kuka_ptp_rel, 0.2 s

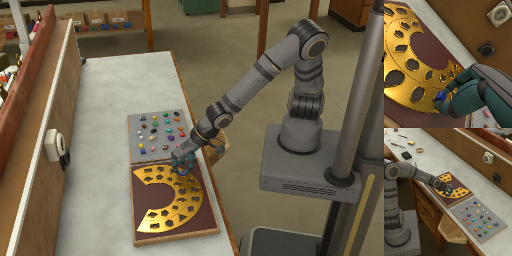R joints -87 16 -51 127 4 5 15, 408 253 28, 5 1 -100, 92 38 5, 6, tips 13 26 104, 13 53 106, 5 37 56. Torso joints 532. Base. Camera 155 1106 808, 20 -79 -57, -97 -23 -3

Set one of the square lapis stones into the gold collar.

PTP_REL {A1 -0.67, A2 -0.18, A3 -0.68, A4 -0.17, A5 -0.17, A6 0.43, A7 0.13}
GRIP(9.0)
SET_thumb({thumb_x -0.1, thumb_y -2.0, thumb_z 0.2})
SET_index({index_x -0.1, index_y 2.4, index_z 0.3})
